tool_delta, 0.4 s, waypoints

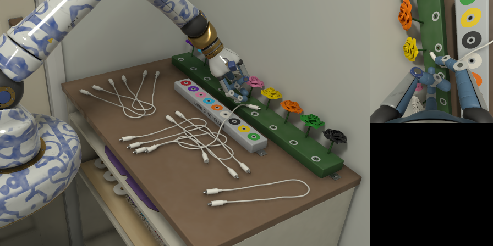R 198 655 1159, 63 76 -14, -75 65 16, 26, tips 0 28 102, 15 9 147, -15 9 146. Base. Camera 1585, 2 55 83, 100 -4 0

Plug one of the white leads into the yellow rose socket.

R499490522500500500501t500500500i500500499m500500500 B500500500
